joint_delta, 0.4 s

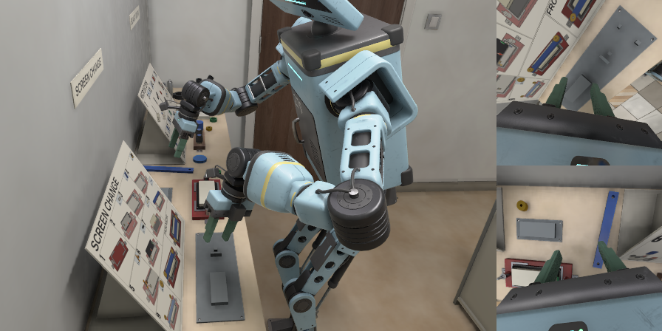R joints 53 32 -43 114 -143 97 35, 489 -175 891, 35 9 -93, 26 -96 1, 69. L joints 66 70 -70 135 -131 80 0, 375 305 888, 31 5 -95, -87 -40 -30, 44. Torso joints 469. Base. Camera 437 1093 1518, -14 -87 -48, -99 13 6

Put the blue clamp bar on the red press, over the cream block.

R534521478467482501644500 L499500500500500500500500 B500500500
